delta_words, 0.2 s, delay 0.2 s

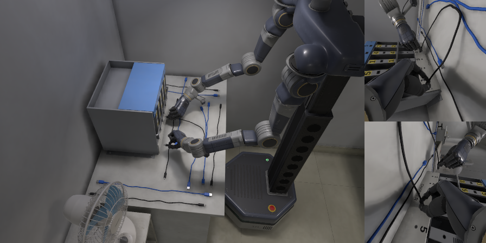R -91 1185 1026, -80 60 1, -4 -2 -100, 0, tips 18 37 124, 20 57 126, 7 45 63, -10 43 56, -22 42 51. L -80 1163 818, -70 71 7, -5 5 -100, 0, tips 15 -36 124, 16 -57 126, 7 -44 66, -10 -42 58, -22 -41 53. Base. Camera 1234, -1 77 64, 100 2 0

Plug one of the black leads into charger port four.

R left 2 up 1 tipaway 0 open 3t500497500i500503500m500500500r500500500l500500500 L right 0t501493498i501506498m500500500l500500500 B500500500
